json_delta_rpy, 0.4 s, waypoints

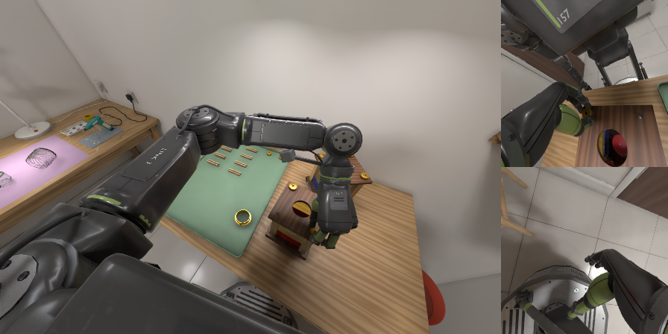R -63 -312 444, 37 52 -77, -38 -67 -64, 96, tips 15 -12 123, 21 106 124, 4 106 125, -13 107 122, -28 104 102. L 297 -76 1016, 0 0 -100, 95 30 0, 14, tips 19 -33 124, 25 -62 125, 4 -63 125, -10 -40 59, -21 -40 54. Base. Head 19 48. Camera 95 23 1424, 63 22 -74, 32 -95 0

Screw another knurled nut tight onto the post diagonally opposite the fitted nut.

{"right": {"position": {"x": -0.6, "y": 0.6, "z": 0.5}, "rotation": {"roll": -0.1, "pitch": -0.1, "yaw": 0.0}, "index": {"index_x": 0.0, "index_y": -0.1, "index_z": 0.0}, "ring": {"ring_x": 0.0, "ring_y": -0.1, "ring_z": 0.0}}, "left": {"position": {"x": -0.1, "y": 0.9, "z": 0.4}, "rotation": {"roll": 0.0, "pitch": 0.1, "yaw": -13.0}, "grip": 0.00, "thumb": {"thumb_x": -4.7, "thumb_y": -20.1, "thumb_z": -7.5}, "index": {"index_x": -3.2, "index_y": 13.3, "index_z": -4.4}, "middle": {"middle_x": 1.6, "middle_y": 12.4, "middle_z": -4.9}, "ring": {"ring_x": -0.5, "ring_y": -1.5, "ring_z": -2.5}, "little": {"little_x": 0.0, "little_y": -1.0, "little_z": -2.0}}, "base": {"forward": 0.2, "left": -0.5, "turn_left": 0.0}}
